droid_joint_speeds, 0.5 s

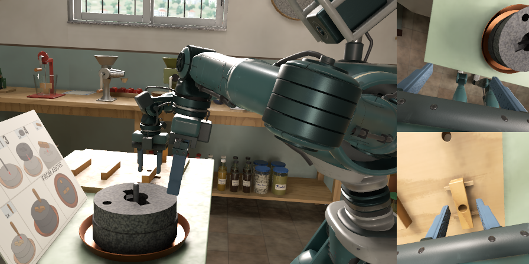R joints 86 51 -99 81 -91 78 -54, 523 -322 63, 0 1 -100, -100 10 0, 50. L joints 109 55 -95 123 -82 90 -112, 394 201 230, 14 1 -99, 0 -100 -1, 110. Torso joints 396. Base. Camera 344 883 473, 2 -97 -22, -100 -3 5

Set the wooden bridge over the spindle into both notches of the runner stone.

[-0.02, -0.01, -0.01, -0.01, -0.01, -0.02, 0.00, 1.00, 0.00, 0.00, 0.00, 0.00, 0.00, 0.00, 0.00, 0.00, 0.000, 0.000, 0.000, 0.000]
